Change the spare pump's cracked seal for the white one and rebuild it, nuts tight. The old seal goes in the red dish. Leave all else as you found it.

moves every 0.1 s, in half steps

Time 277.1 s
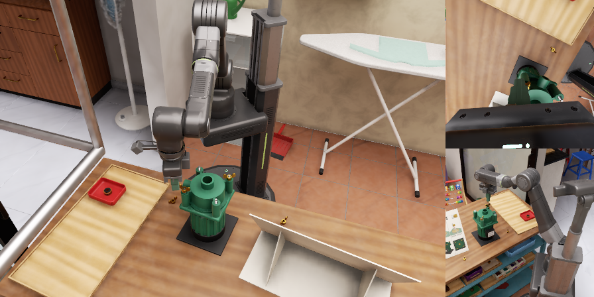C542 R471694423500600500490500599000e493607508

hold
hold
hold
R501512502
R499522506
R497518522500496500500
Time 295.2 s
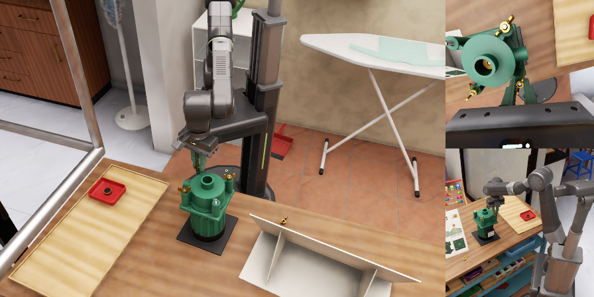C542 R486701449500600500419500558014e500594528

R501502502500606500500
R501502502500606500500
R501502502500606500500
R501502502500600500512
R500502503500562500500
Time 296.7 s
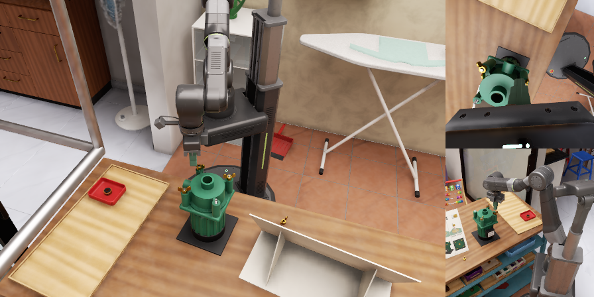C542 R481694446500600500492500600000e498594528

hold
R500498503
hold
hold
hold
R500512503
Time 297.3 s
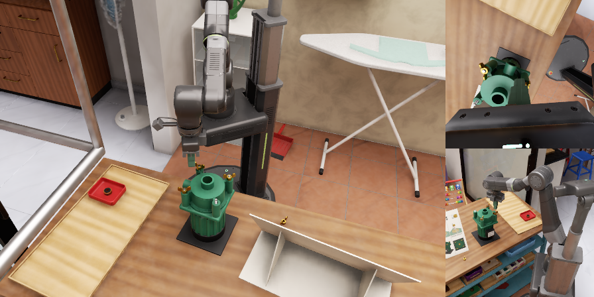C542 R480695446499600500490500599000e498595527

R499524506
R497518522499496498500
R497506540499492498500
R509498546500492500500
R527498540500492500500
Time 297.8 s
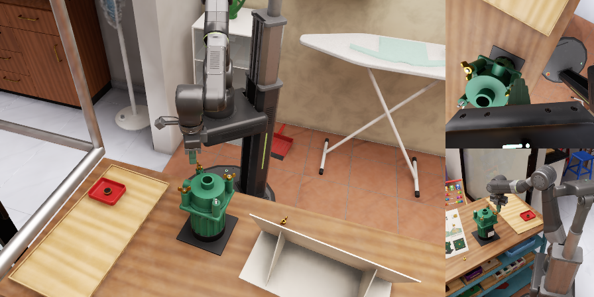C542 R482698454500600500485500599000e498593531

R541498521500490500500
R546500505502490499500
R544500485502490499500
R531498469500490500500
R511500459500492500500
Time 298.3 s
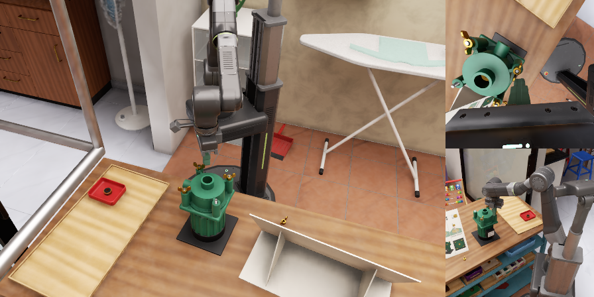C542 R491698452500600500476500597000e502593531

R492500456499492498500
R471500464499490498500
R457498480500490500500
R454498499500492500500
R456498518498492501500
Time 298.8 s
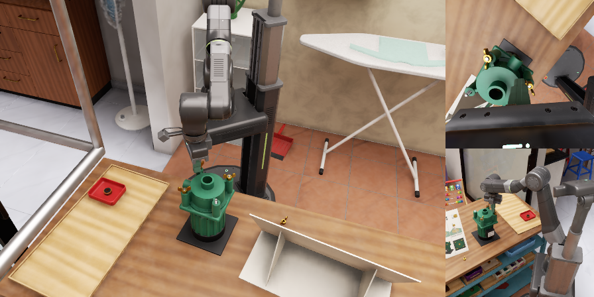C542 R483698444500600500467500595000e499596524

R468498537498490501500
R484498545500490500500
R505500546501490502500
R524500542501492502500
R540500527500492500500
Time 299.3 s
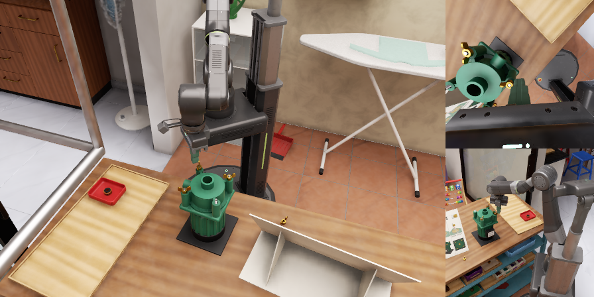C542 R483698455500600500459500591000e498592532

R547498509500490500500
R543498487500490500500
R533500470502490499500
R516500458500490497500
R498500454499492498500
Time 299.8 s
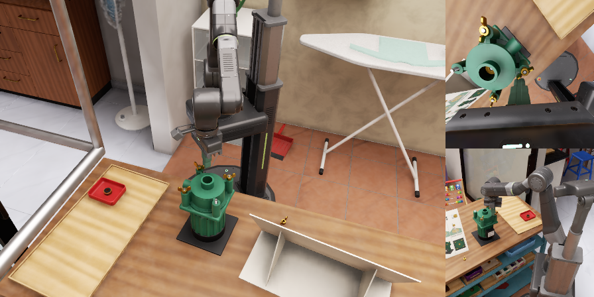C542 R492698448500600500451500587000e502594529

R475500464500492500500
R459498476498490501500
R452498493497490500500
R454500515499492498500
R465500534500492500500
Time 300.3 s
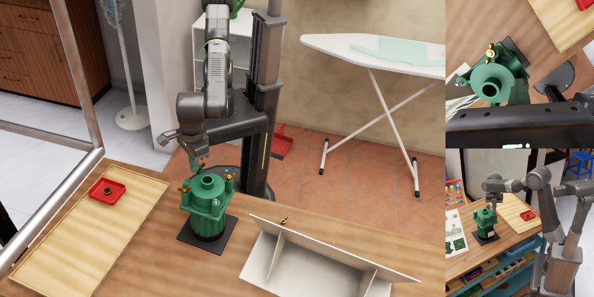C542 R481699446501600500444500583000e498596525

R481498544500490503500
R502498549498490501500
R521500544500492500500
R537500529501490502500
R547500512503490500500
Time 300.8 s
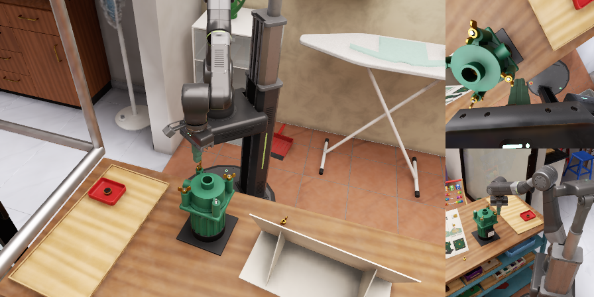C542 R486699455499600500436500577000e499592533

R544498489502492499500
R536500471499492498500
R520500460499490498500
R500498457500490500500
R478498461500490500500
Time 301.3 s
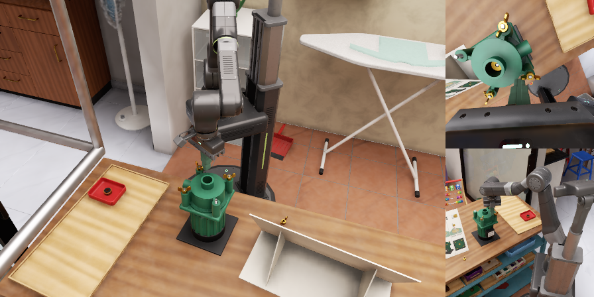C542 R491699446500600501430499571000e502595527

R462500473499490498500
R453500491497492500500
R453498511498492501500
R463498531500490500500
R477498542500490500500
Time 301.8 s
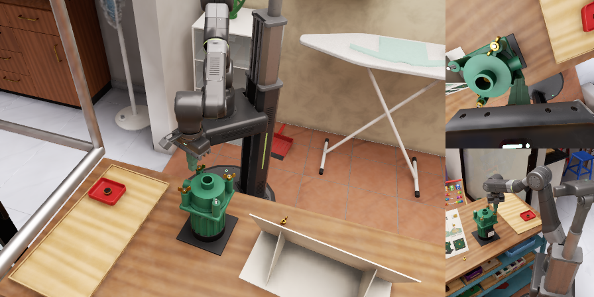C542 R480699447501600500424500564000e498595526

R499498548498492501500
R518500547500492500500
R534500532500490500500
R544500515501490502500
R545500493500492500500
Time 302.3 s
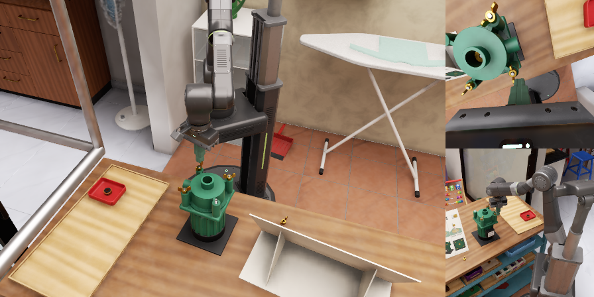C542 R487699455499600500418500558000e500592533

R539500475502492499500
R524498462502490499500
R505500456499490498500
R483500460499490498500
R469496468500492500500
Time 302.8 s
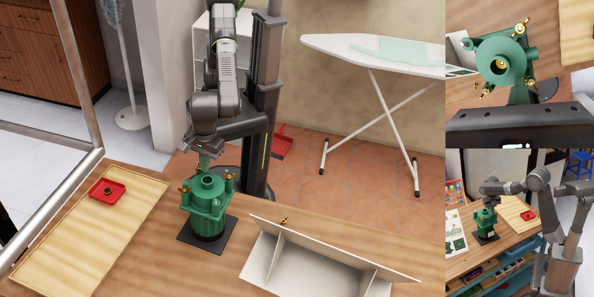C542 R490699445500600501413500550000e501595526

R477486482
R493476500497498500534
R493480528
R488492544
R490498533
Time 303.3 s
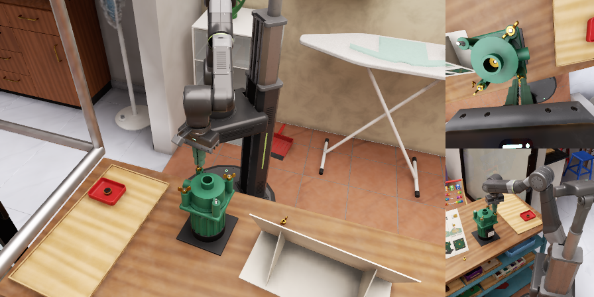C542 R486695449500600499413500549015e500594529

hold
hold
hold
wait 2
R500514503500498500500
R500528503
